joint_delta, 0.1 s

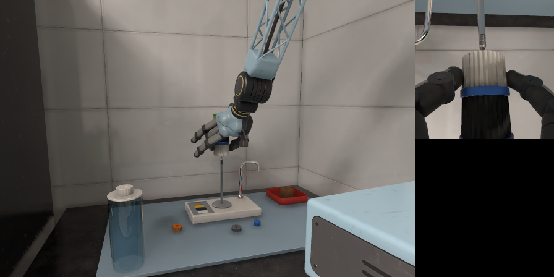R joints 2 32 6 116 9 -15 -94, 838 28 259, 72 2 -70, 5 100 8, 47, tips 0 -37 175, 30 94 176, 0 33 177, -30 95 177. Torso joints 605. Camera -33 414 415, 93 -35 -13, -36 -93 -1

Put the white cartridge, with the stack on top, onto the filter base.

R504533504501489466507485t500520495i500500500m500471491r500500500
